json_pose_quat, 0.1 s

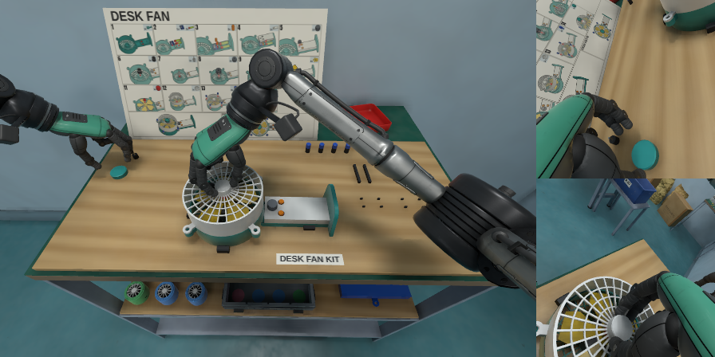R 442 89 117, -1 1 -100, -37 93 1, 24, tips 15 26 124, 24 65 126, 6 66 125, -10 43 56, -22 41 51. L 567 382 60, 0 0 -100, -49 87 0, 51, tips 14 -14 125, 23 -80 126, 6 -80 126, -10 -40 66, -22 -39 59. Base. Head 0 40. Camera 150 0 469, 66 0 -75, 0 -100 0
{"right": {"position": [0.442, 0.089, 0.117], "rotation": [0.004, 0.189, -0.982, -0.007], "gripper": 0.024, "thumb": [0.015, 0.026, 0.124], "index": [0.024, 0.065, 0.126], "middle": [0.006, 0.066, 0.125], "ring": [-0.010, 0.043, 0.056], "little": [-0.022, 0.041, 0.051]}, "left": {"position": [0.567, 0.382, 0.060], "rotation": [0.001, 0.252, -0.968, 0.002], "gripper": 0.051, "thumb": [0.014, -0.014, 0.125], "index": [0.023, -0.080, 0.126], "middle": [0.006, -0.080, 0.126], "ring": [-0.010, -0.040, 0.066], "little": [-0.022, -0.039, 0.059]}, "base": [0.000, 0.000, 0.000], "head": [0.003, 0.698]}

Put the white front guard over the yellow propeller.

{"right": {"position": [0.442, 0.089, 0.115], "gripper": 0.028, "thumb": [0.015, 0.024, 0.124], "index": [0.024, 0.067, 0.126], "middle": [0.006, 0.069, 0.125], "little": [-0.021, 0.041, 0.051]}, "left": {"thumb": [0.015, -0.014, 0.125], "little": [-0.021, -0.039, 0.059]}}
